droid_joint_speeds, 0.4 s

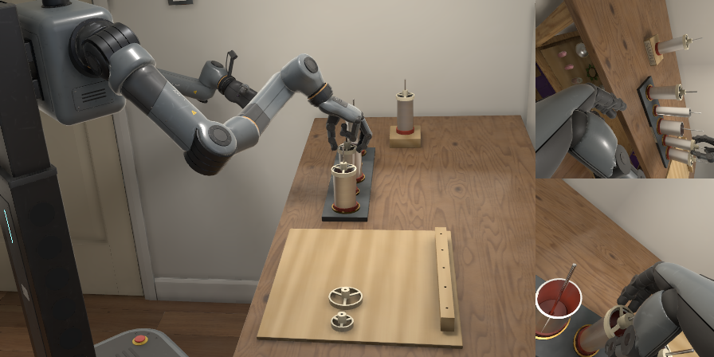R joints 16 45 -21 104 13 -89 74, 583 -376 145, 0 1 -100, 68 -73 0, 45, tips 16 13 124, 26 73 125, 6 75 124, -14 42 56. L joints 42 34 -49 38 -43 67 -161, 632 95 137, -33 -94 3, -68 26 68, 96, tips 17 13 122, 29 -106 123, 6 -107 125, -18 -107 121. Torso joints 680. Base. Camera -513 -1656 821, 50 76 -41, 81 -58 -8

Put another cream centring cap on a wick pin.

[-0.06, 0.15, 0.19, 0.23, 0.17, -0.16, -0.08, 0.28, -0.001, -0.030, 0.000, 0.005, 0.043, -0.002, 0.000, 0.038, 0.000, 0.000, -0.001, 0.011, -0.01, 0.01, 0.00, 0.03, 0.00, -0.01, 0.01, 0.00, 0.000, 0.000, 0.000, 0.000, 0.000, 0.000, 0.000, 0.000, 0.000, 0.000, 0.000, 0.000, -0.001, 0.000, 0.000, 0.000]
